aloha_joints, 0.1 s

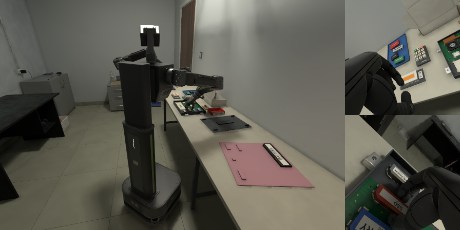R joints 79 36 -106 86 122 -67 -99, 437 -115 28, 0 0 -100, -71 70 0, 28, tips 13 19 104, 19 61 105, 6 59 105, -9 34 52, -18 33 48. L joints 102 71 -78 114 91 -75 20, 488 262 340, 0 0 -100, -90 43 0, 5, tips 15 -27 91, 15 -52 92, 5 -36 62, -8 -33 55, -17 -33 50. Torso joints 724. Base. Camera -781 -711 572, 77 49 -41, 55 -84 1
[1.773, 1.237, -1.358, 1.994, 1.583, -1.302, 0.350, 0.06, 0.015, -0.027, 0.091, 0.015, -0.052, 0.092, 0.005, -0.036, 0.062, -0.008, -0.033, 0.055, -0.017, -0.033, 0.050, 1.372, 0.631, -1.849, 1.497, 2.131, -1.177, -1.733, 0.35, 0.013, 0.019, 0.104, 0.019, 0.061, 0.105, 0.006, 0.059, 0.105, -0.009, 0.034, 0.052, -0.018, 0.033, 0.048, 0.724, 0.000, 0.000, 0.000]

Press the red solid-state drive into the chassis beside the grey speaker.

[1.773, 1.237, -1.358, 1.995, 1.583, -1.302, 0.350, 0.06, 0.015, -0.027, 0.091, 0.015, -0.051, 0.092, 0.005, -0.036, 0.062, -0.008, -0.033, 0.055, -0.017, -0.033, 0.050, 1.399, 0.647, -1.835, 1.529, 2.135, -1.196, -1.706, 0.13, 0.014, 0.034, 0.100, 0.019, 0.052, 0.103, 0.005, 0.053, 0.103, -0.009, 0.034, 0.053, -0.018, 0.034, 0.048, 0.724, 0.000, 0.000, 0.000]
